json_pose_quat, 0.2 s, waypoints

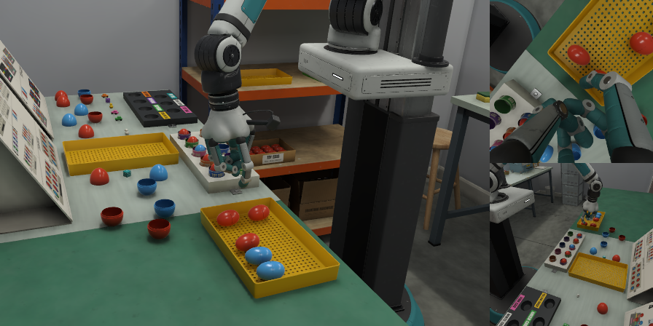R 497 331 85, -14 7 -99, 99 -8 -15, 20, tips 0 29 98, 31 -10 146, 5 -12 114, -6 -11 115, -31 -10 147. Camera 815 1249 527, -32 -86 -39, -94 33 5
{"arm": {"position": [0.497, 0.331, 0.085], "rotation": [0.075, -0.734, -0.674, 0.029], "gripper": 0.020, "thumb": [0.000, 0.029, 0.098], "index": [0.031, -0.010, 0.146], "middle": [0.005, -0.012, 0.114], "ring": [-0.006, -0.011, 0.115], "little": [-0.031, -0.010, 0.147]}}

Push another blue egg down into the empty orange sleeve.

{"arm": {"position": [0.502, 0.374, 0.084], "rotation": [0.083, -0.785, -0.613, 0.030], "gripper": 0.022, "thumb": [0.000, 0.028, 0.100], "middle": [-0.008, -0.013, 0.102], "ring": [0.008, -0.013, 0.103]}}
